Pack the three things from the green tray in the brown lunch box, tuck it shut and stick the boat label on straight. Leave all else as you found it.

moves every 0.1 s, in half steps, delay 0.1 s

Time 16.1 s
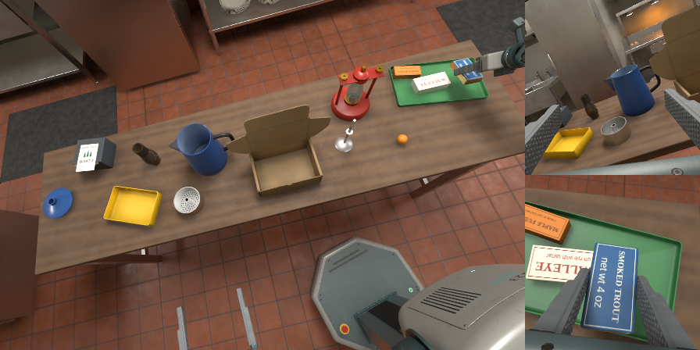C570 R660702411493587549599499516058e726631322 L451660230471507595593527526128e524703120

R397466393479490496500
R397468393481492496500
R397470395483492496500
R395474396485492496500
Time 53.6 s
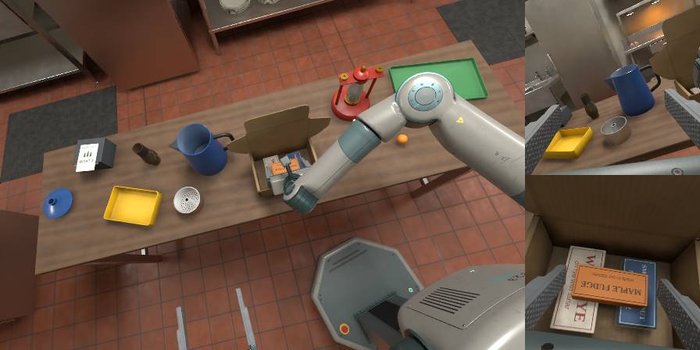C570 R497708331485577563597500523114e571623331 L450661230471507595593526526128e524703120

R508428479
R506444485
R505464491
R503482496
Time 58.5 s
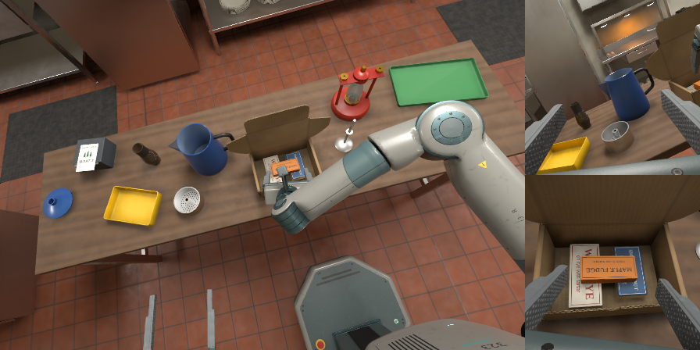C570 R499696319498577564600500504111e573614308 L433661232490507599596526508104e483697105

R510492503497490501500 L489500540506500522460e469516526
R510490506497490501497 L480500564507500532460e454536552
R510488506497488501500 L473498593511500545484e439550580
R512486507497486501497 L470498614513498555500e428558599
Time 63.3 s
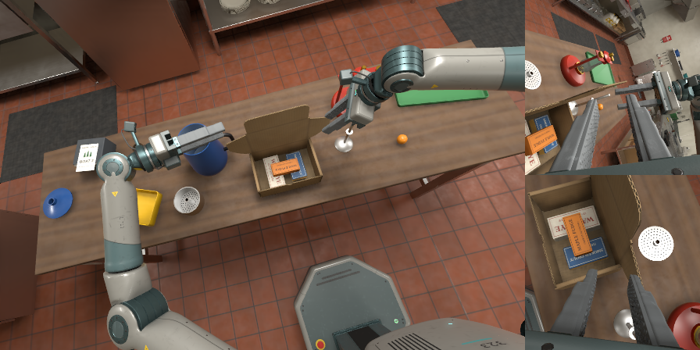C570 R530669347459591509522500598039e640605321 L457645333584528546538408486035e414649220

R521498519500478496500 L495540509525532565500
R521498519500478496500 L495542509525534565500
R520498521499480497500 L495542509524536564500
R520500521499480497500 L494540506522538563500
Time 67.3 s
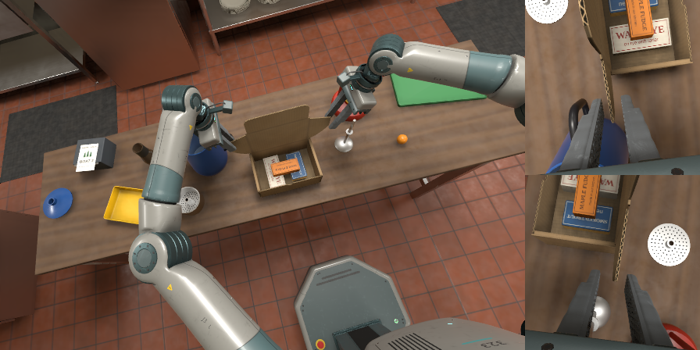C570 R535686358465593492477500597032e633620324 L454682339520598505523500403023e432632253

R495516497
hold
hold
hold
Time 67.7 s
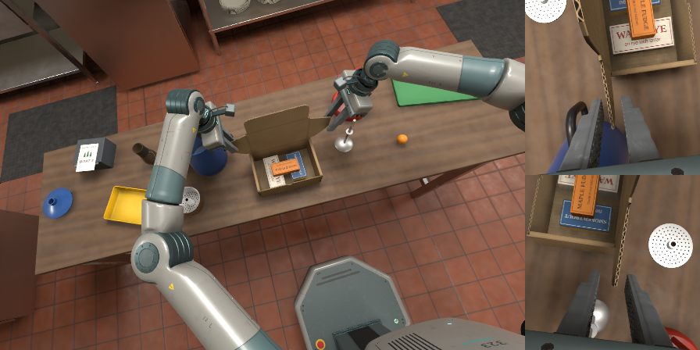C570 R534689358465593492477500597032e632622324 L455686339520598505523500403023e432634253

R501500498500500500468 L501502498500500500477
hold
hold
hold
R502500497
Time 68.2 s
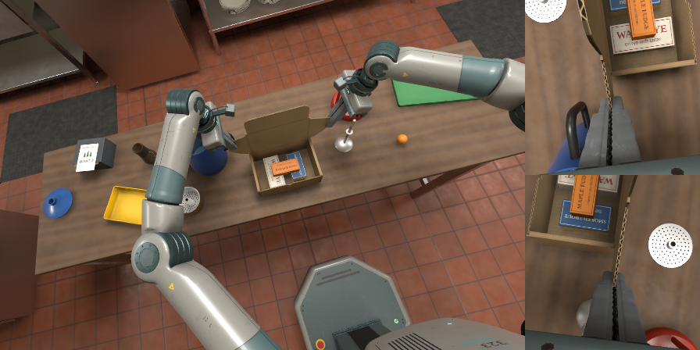C570 R534689358465593492477500597002e632622324 L455686339520598505523500403002e432634253

R502500492500506500500 L503500495500494500500
R502500488500514500500 L505500491500486500500
R504500481500526500500 L506500485500474500500
R502500476500536500500 L508500482500464500500
R502500471500544500500 L512500479500456500500
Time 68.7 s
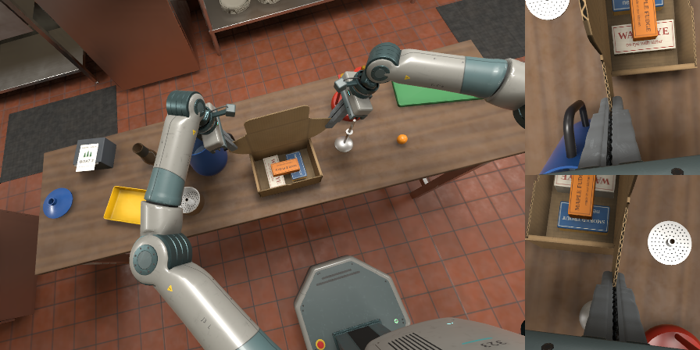C570 R534689357465593495484500599002e634621324 L455686339520598506529500404002e431635251

R502500469500546500500 L513500477500454500500
R500500468498548499500 L514500478498452499500
R497500469497548501500 L516500479498450499500
R494500469498550499500 L518500480498450499500
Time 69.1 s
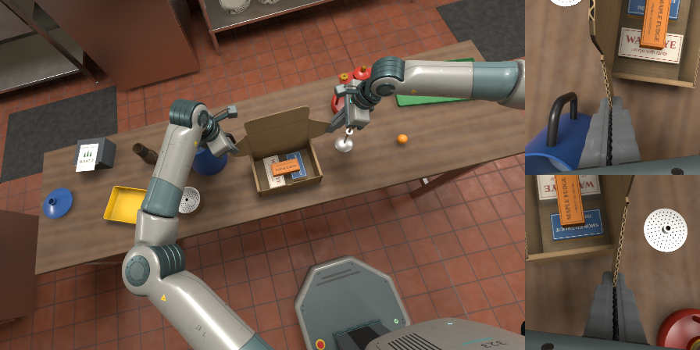C570 R534689353464593504509499600002e638617323 L457686335518598511552501414002e427636246

R492500470500550500500 L518500480500450500500
R490500469500550500500e481466496 L519500483500450500500
R489500471500548500500e477466496 L520500484500452500500
R486500472500548500500 L522500485498452499500
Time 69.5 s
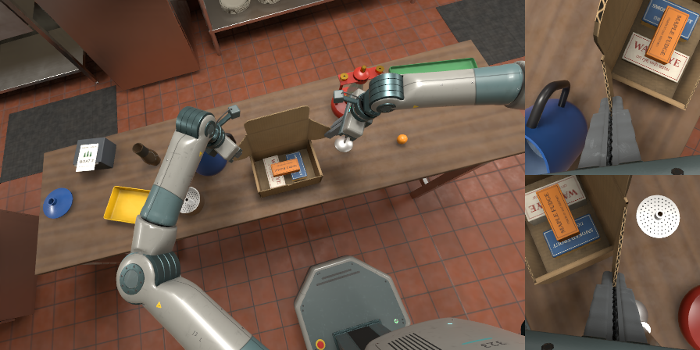C570 R533689348466593513536500593002e638613322 L459686333514598516574501432002e424636242

R485500473500548500500 L524500486500452500500
R483500472500550500500 L524500486500450500500
R482500474502550501500 L526502487501450498500
R480502475502548501500 L526502487503452499500
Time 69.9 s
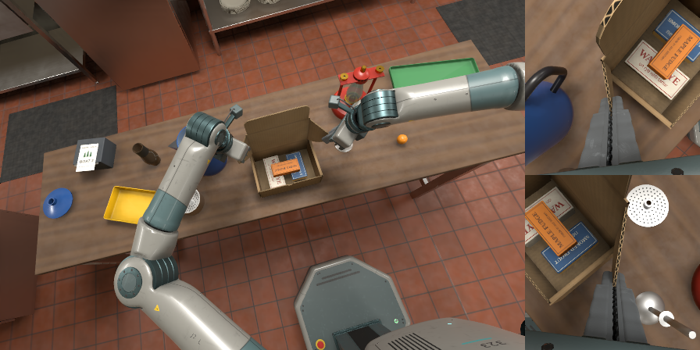C570 R531689344471593522560500580002e633608322 L462686331509598519589501455002e423637241

R480502475503548502500 L525502489504452500500
R479504477505548503500 L526504490507452499500
R479506477507548504500e435486493 L526504490509452500500
R479506477509548505500 L527506488512454500500
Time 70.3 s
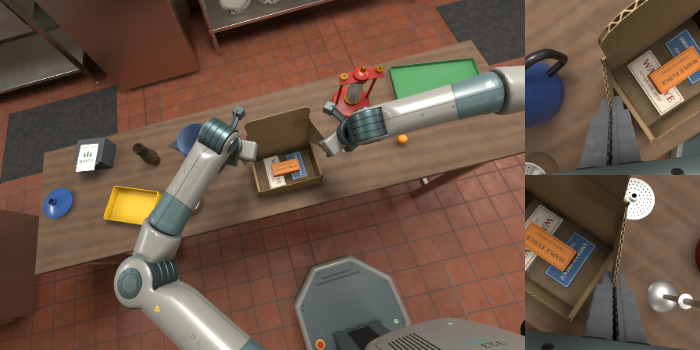C570 R528690341477592531579499561002e625606322 L465686329503597523598501481002e423637241

R476508477510546506500 L527508488513454498500
R478510478514546508500 L527510488517456498500
R479514477517542510500 L527512488522458498500e496512491
R483520477525538512500 L527518485528462500500
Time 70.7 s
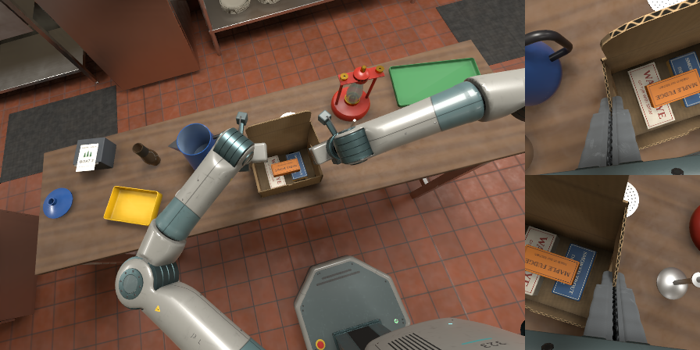C570 R524691337484590542593499538002e614604320 L469687327496595529600502508002e423639240

R486524476530532512500 L524522481534470501500
R492530477536522513500 L519528479539478504500
R496534479541514514500e437530490 L514532476541488505500
R500536479543506513500 L512534475543494508500
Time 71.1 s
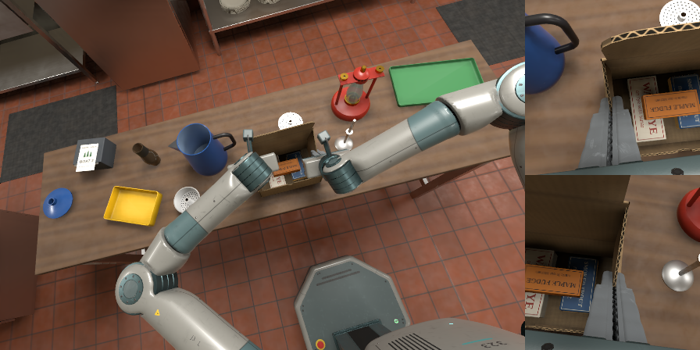C570 R522694334488580558598501519002e604607319 L472690325488589545596499527002e421643236

R502536480542502510500 L509536475542498507500
R502530485536500509500 L508530477536500506500
R500524488527500506500 L507524483527500506500
R499514493516500504500 L506516490
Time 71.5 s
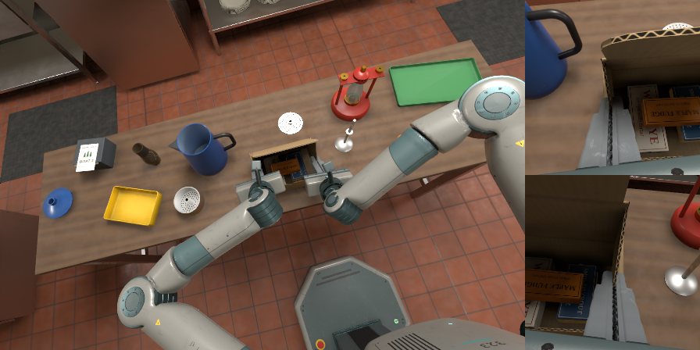C570 R522700331485563576599504517002e594614317 L474695321483574565596497529002e418652227

R500508496
hold
hold
hold
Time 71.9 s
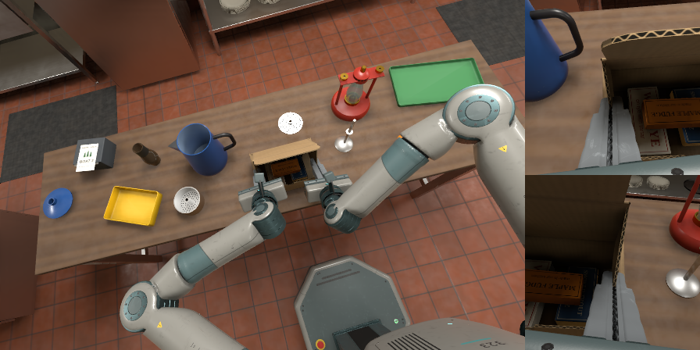C570 R522702331484558580599504517002e591617317 L474696320482569570596496529002e417655225

L504504497498502499540
L504504497498502499540
L504502497498502499540
L500500500500500500532
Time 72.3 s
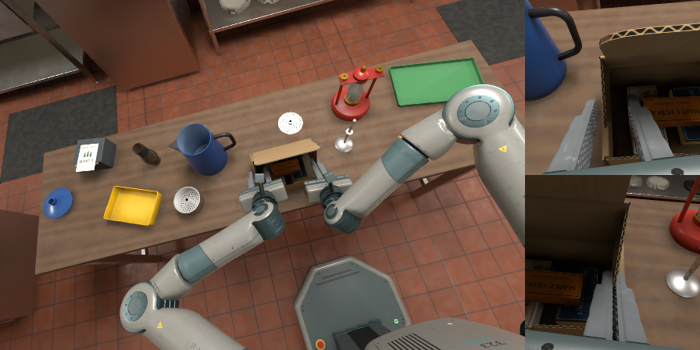C570 R522702331484557580599504517002e591617317 L474697320482569570596496528046e417655224

hold
hold
L502498497
L505484482e497484498
L510468466499502502500
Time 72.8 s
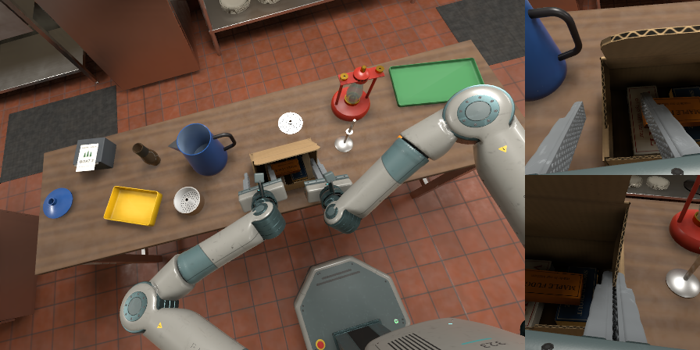C570 R522702331484558580599504517002e591617317 L474697320482569570596496529069e417655224

L513446448499506502500
L512434438497514501500
L499426444496526500500
L487424458493536501500
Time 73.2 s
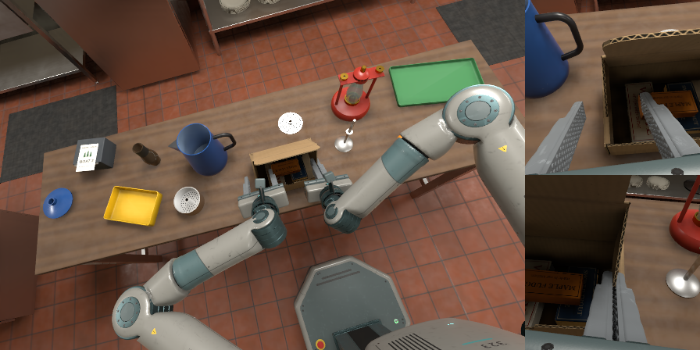C570 R522702331484558580599504517002e591617317 L476690314484569570597496526069e415650222

L479424472491544500500
L477422480491548500500
L477420485491550500500
L478418490493550501500
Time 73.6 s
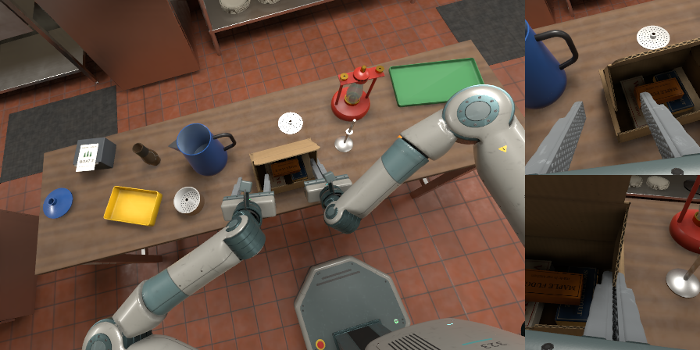C570 R522702331484558580599504517002e591617317 L473678308499573568600497505069e409640208

L482416495494550503500e490448457
L489416499494550503500
L502416505494550503500
L513420514494550503500
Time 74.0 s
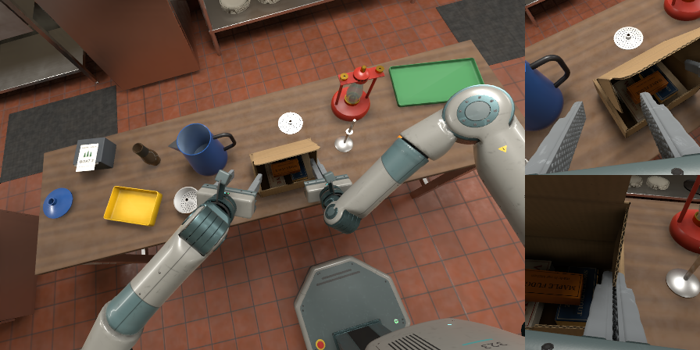C570 R522702331484558580599504517002e591617317 L469664307516576563597498477069e407631200

L531430527494550503500
L546442537493550505500
L557462546493550505500
L563476551494550506500
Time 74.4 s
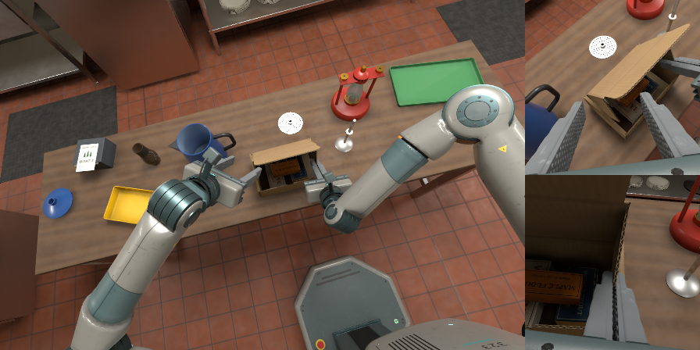C570 R521702331484557580599504517002e591617317 L472653311531579553587498451069e409627207

L565492555496550507500
L564502557496550507500
L562512558496550507500
L559518558496548507500
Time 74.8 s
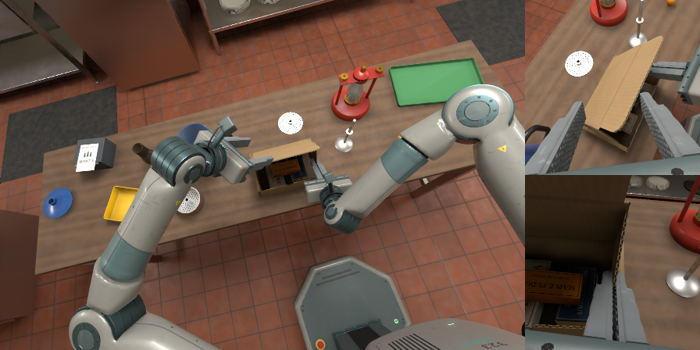C570 R521702331484557580599504517002e591617317 L482650320542582540570499429069e414626225

L553526560498548508500
L548530561498548508500
L541536562497548510500
L535542556498548508500
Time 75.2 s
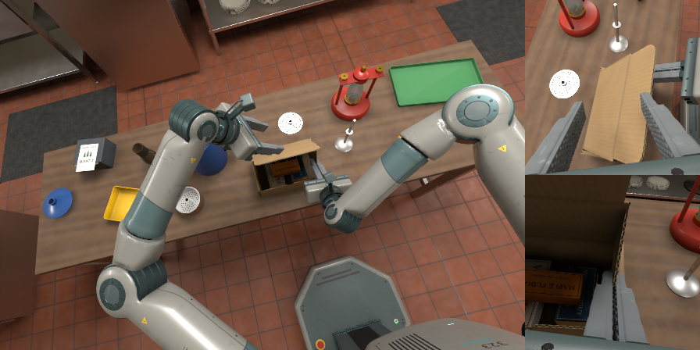C570 R521702331484558580599504517002e591617317 L491653329548584526548499412069e423627241

L527544534500540509500
L520544509501530507500e527510534
L512536486e505508507
L509530475501508503500e493512492
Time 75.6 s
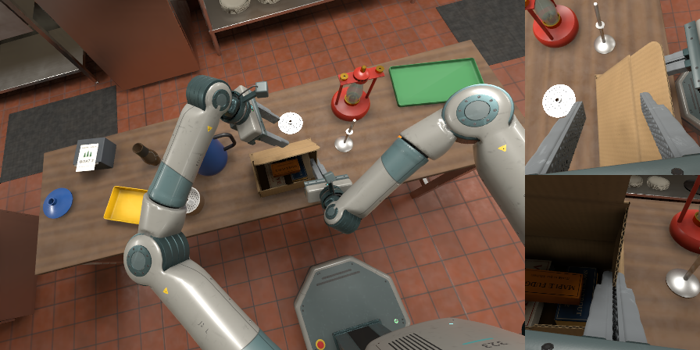C570 R522702331484558580598504517002e591617317 L495660336549586513526500404069e432629253

L510530466e485516482
L510534462e480518475
L511540460
L510546462
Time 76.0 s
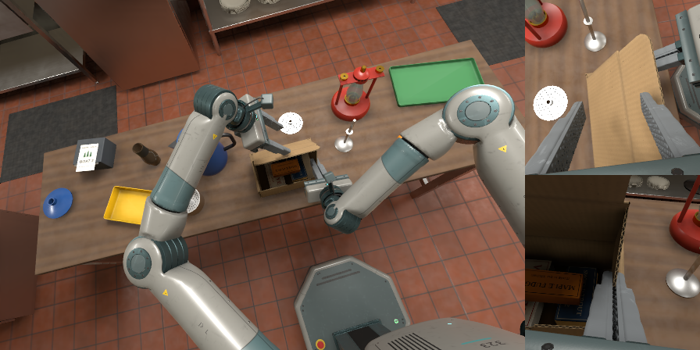C570 R522702331484558580598504517002e591617317 L497665332548587511523500403069e430631251

L510552466
R501500498 L508558470
L507560476
L505562482
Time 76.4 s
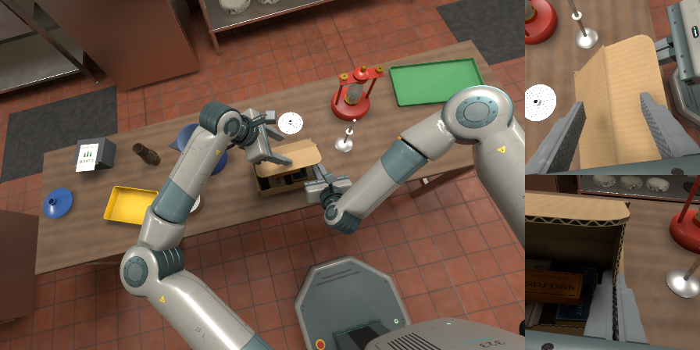C570 R522702331484557581598504517002e591617317 L498672327548587512523500403069e427635247

L504560493494500499500
L500560504488500498500
L497558517482500495500
L495554525480500495500
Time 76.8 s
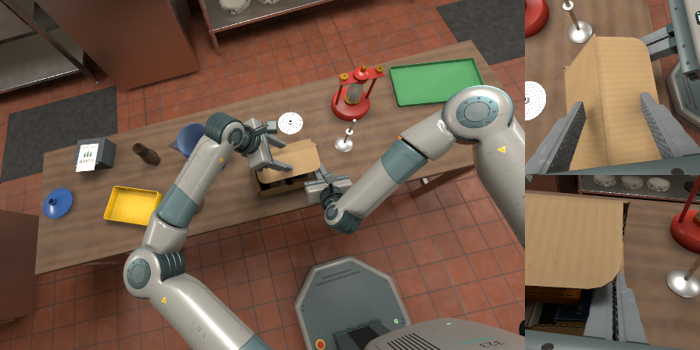C570 R521702331484557580598504517002e591617317 L498680325549587509523498403069e427639246

L494544527478500494500
L496534523480500495500
L497524517
L500514509493500501500
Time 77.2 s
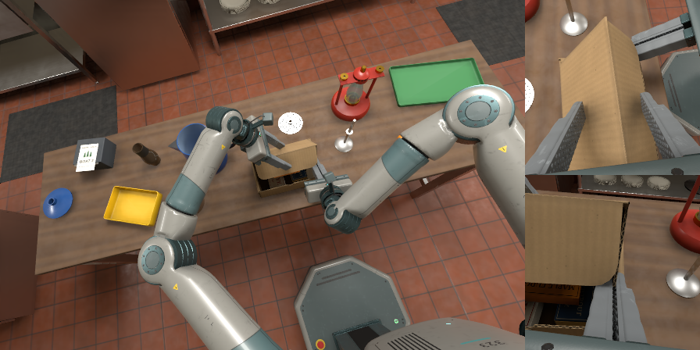C570 R521702331484558580598504517002e591617317 L497687329552585499522485404070e432642252

hold
hold
hold
hold
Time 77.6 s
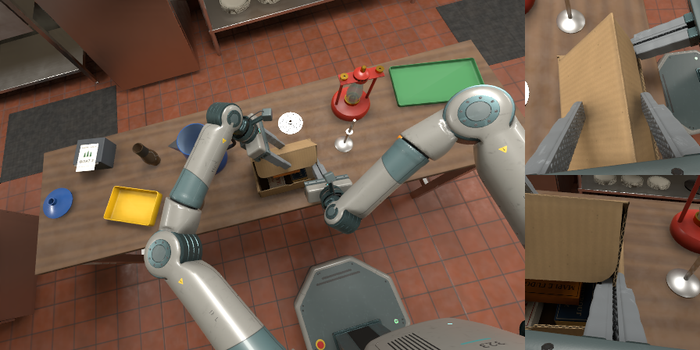C570 R521702331484558580598504517002e591617317 L497688330552585495522481404070e434642254

R501500498500500500512
hold
hold
hold
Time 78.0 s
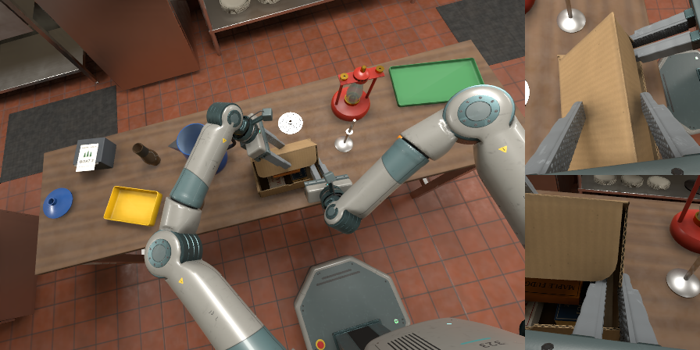C570 R521702331484558580598504517014e591617317 L497689330552585495522481404070e434642254

R502500492
R506498481e492494498
R513494461e487494495 L503504499506500501500
R518490444e480492491 L504508493514500503500
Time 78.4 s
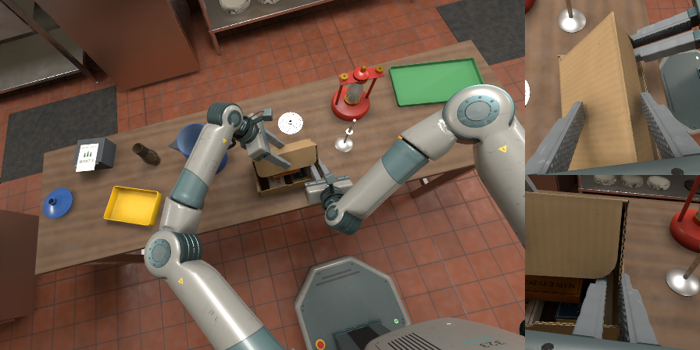C570 R522701329484558580598504517014e591617317 L497689330552585495522481404070e434642254

R525480431 L505516487522500506500
R531468433 L505520482528498507500
R538456441 L505524480533500507500
R544450451 L506526478535500508500
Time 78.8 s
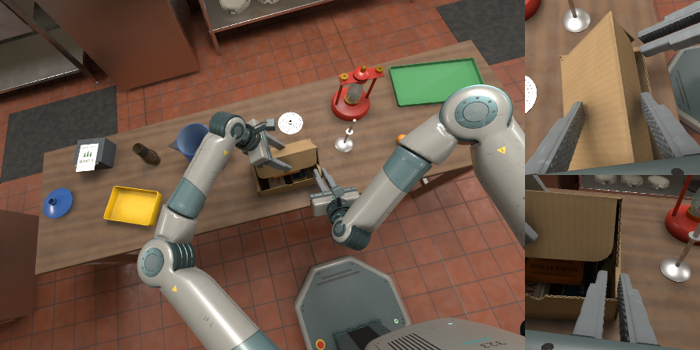C570 R525698319483558580598504517014e588615316 L498691329550587506523493403070e430643250

R541452464 L506530478535500508500
R533462475 L506534478532500509500
R522476485 L506534478527500506500
R512488491 L505534480514500503500
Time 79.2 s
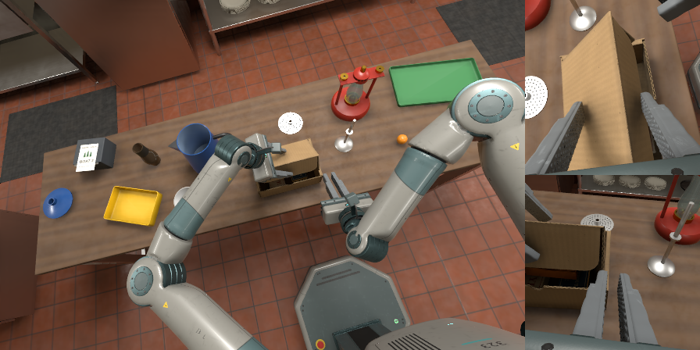C570 R531690313483558580598504517014e590611316 L498695326546586523523513404071e424647240

Re496490495 L505528482497500501500
L503520486481500496500
L504512489472500493500
L502506492469500494500
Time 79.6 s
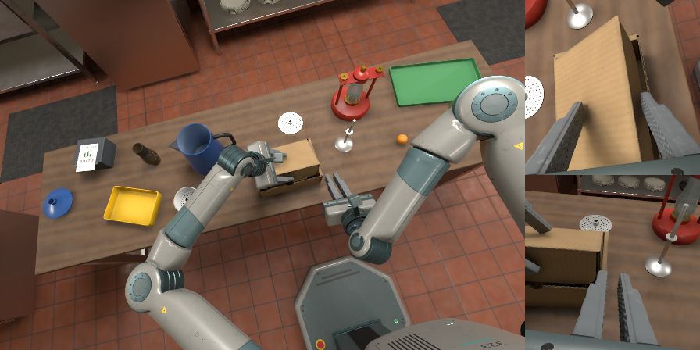C570 R532689312484558580598504517014e590609315 L499698324546586523523514404071e422649236

L504504493473500494500
L503504495
L503506495489500499500
hold
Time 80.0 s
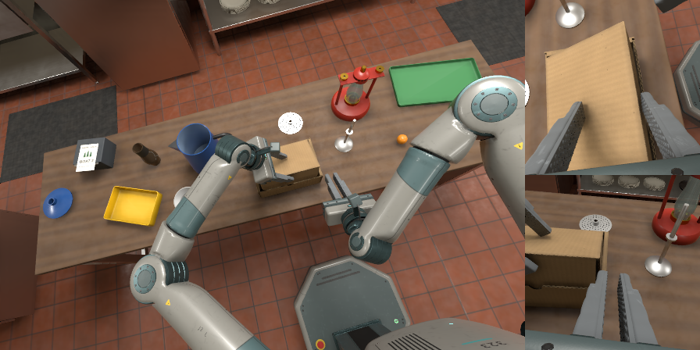C570 R532689313484558580598504517014e590609315 L499698323549586513523502403071e425648240

L502506497
hold
R501500498500500500516 L502506497496500500515
R501494498 L503508490
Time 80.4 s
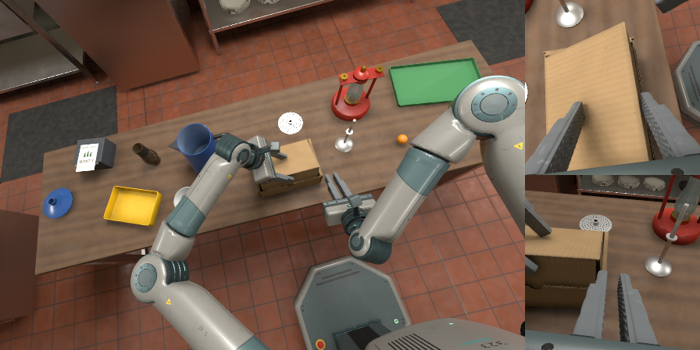C570 R532689312484558580598504517014e590609315 L499698323549586512523501403071e425648241

R501484498 L504512484492498498500
R503466499 L505516482492498498500
R503450499 L506524481489498499500
R503440499e517448494 L504530484489500499500
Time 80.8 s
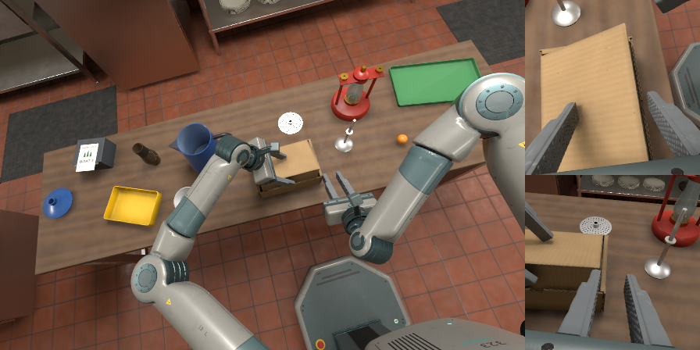C570 R532686313484558580598504517030e591608315 L499699321549586510524498403087e425649241

R501436498e512430484 L505532487489500499500
R501446498e508430482 L503532490489500499500
R501460498e505436480 L505530491489500499500
R501476498
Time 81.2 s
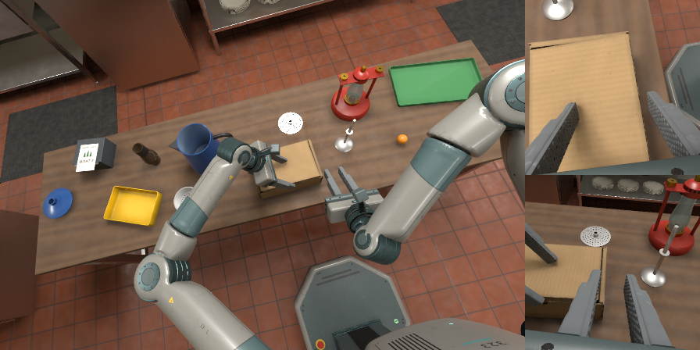C570 R532676313484558580598504517030e593598313 L499704320550586506524493403086e425650241

L503512495
L502494497
L502476497
L502444497
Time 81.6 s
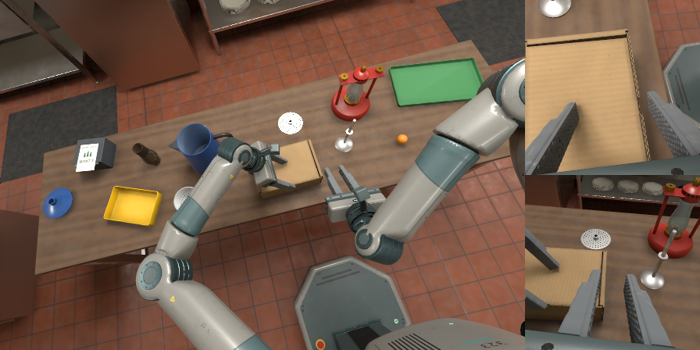C570 R532674313484558580598504517030e593593312 L499705320550586505524491403086e426651241

L501412498498498499500
L498402499497490496500
L490410501496482491500e488460493
L477442501492470486500e480476475
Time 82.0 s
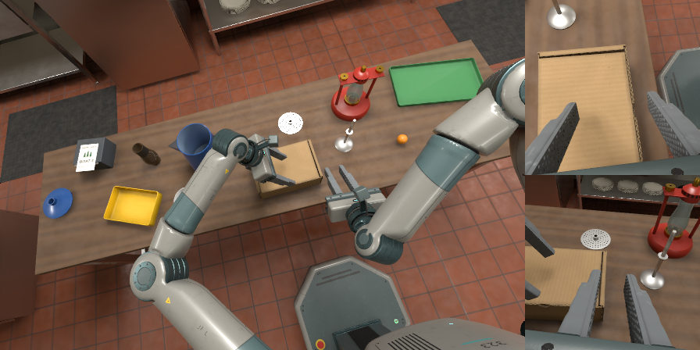C570 R532674313484558580598504517030e593593311 L499692320551586505526490404086e425646242

L462472502490464481500
L450500499489458478500
L442514497489456475500
L437516494489454475500
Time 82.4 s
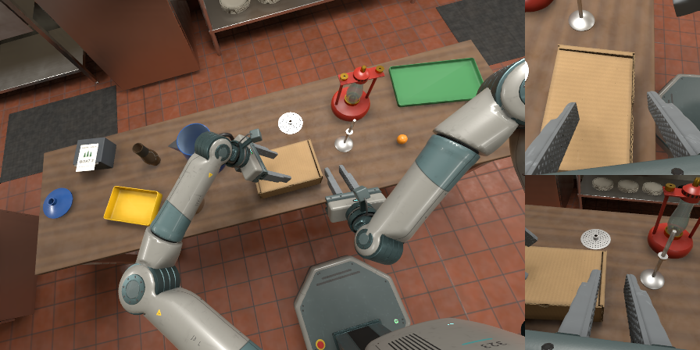C570 R532674313484558580598504517030e593593312 L493687320558581511543481412086e422644237

L435514493489456475500
L434510491490456476500
L434510491490456476500
L431506491490456476500
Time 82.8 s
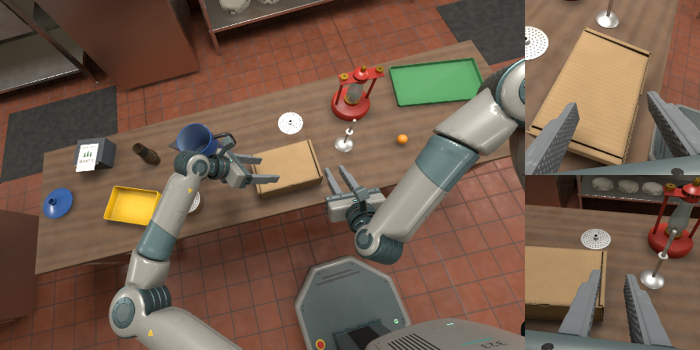C570 R532674313484558580598504517030e593593312 L482689319564573522560469427086e416648225

L431502491490456474500
L429502492491458472500
L429498492491458472500
L428498494492458473500
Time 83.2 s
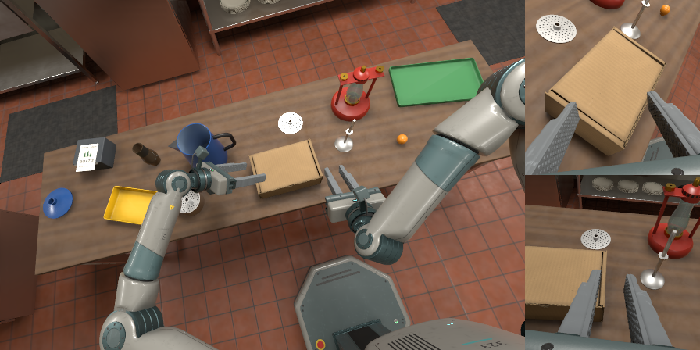C570 R532674313484558580598504517030e593593312 L471690318568565534571455445086e412649213

L428496494493458471500
L427494496493458471500
L425494495494458469500
L424494496494460469500
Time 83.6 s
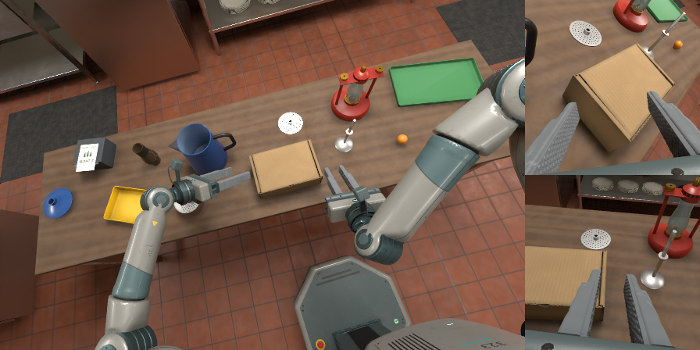C570 R532674313484558580598504517030e593593312 L459689317568556547573442464086e410650202

L423494498495460468500
L422494500495460468500e494496453
L419494501496460466500
L418494502498462467500
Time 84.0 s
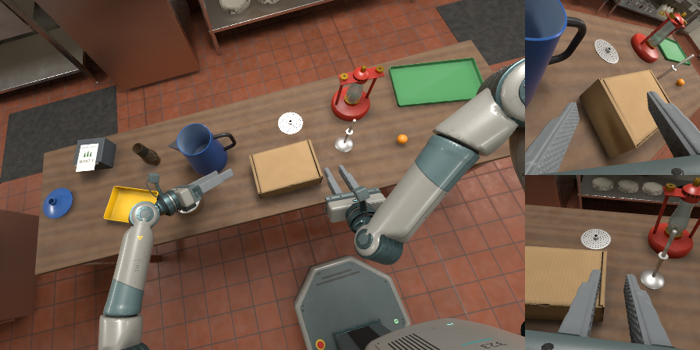C570 R532674313484558580598504517030e593593312 L446688317565546561567428482086e408650193

L417496504499462465500
L417496508499462465500
L416498510502462464500
L415500512502464464500
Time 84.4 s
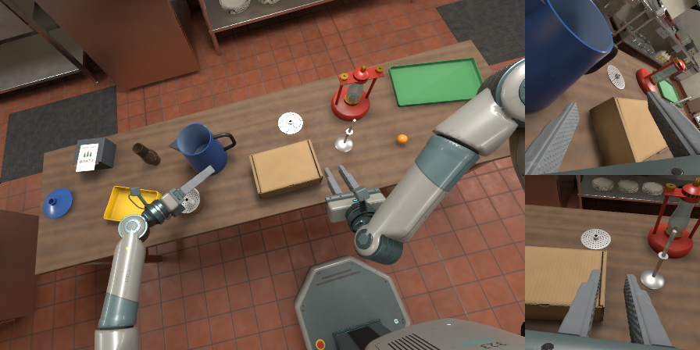C570 R532674313484558580598504517030e593593312 L433687319559534573554416496086e408651187

L415502516504464464500
L415504521504464464500
L416506524505464462500
L414508527507466463500
